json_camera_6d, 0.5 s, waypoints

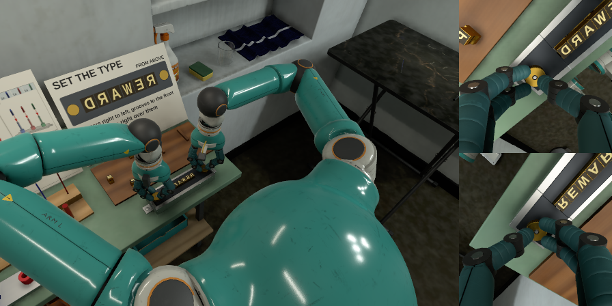R -72 35 914, -13 66 74, -98 -18 -2, 6, tips 0 -10 145, 12 12 148, -12 14 147. L -194 109 838, -7 62 78, 99 15 -2, 6, tips 0 11 144, 12 -14 146, -12 -12 146. Base. Camera 1540, 10 -64 -76
{"right": {"position": [-0.072, 0.035, 0.914], "rotation": [-0.120, 0.730, -0.673, -0.984, -0.179, -0.019], "gripper": 0.006, "thumb": [0.000, -0.010, 0.145], "index": [0.012, 0.012, 0.148], "middle": [-0.012, 0.014, 0.147]}, "left": {"position": [-0.194, 0.109, 0.838], "rotation": [0.130, -0.772, 0.622, 0.989, 0.147, -0.025], "gripper": 0.006, "thumb": [0.000, 0.011, 0.144], "index": [0.012, -0.014, 0.146], "middle": [-0.012, -0.012, 0.146]}, "base": [0.000, 0.000, 0.000]}

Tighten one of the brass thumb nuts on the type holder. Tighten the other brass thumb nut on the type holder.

{"right": {"position": [-0.072, 0.038, 0.919], "rotation": [-0.430, 0.635, -0.642, -0.894, -0.401, 0.202], "gripper": 0.000, "thumb": [0.000, 0.011, 0.133], "index": [0.012, -0.009, 0.137], "middle": [-0.012, -0.007, 0.138]}, "left": {"position": [-0.194, 0.111, 0.844], "rotation": [0.440, -0.684, 0.582, 0.896, 0.383, -0.227], "gripper": 0.000, "thumb": [0.000, -0.008, 0.134], "index": [0.012, 0.003, 0.139], "middle": [-0.012, 0.005, 0.139]}, "base": [0.000, 0.000, 0.000]}
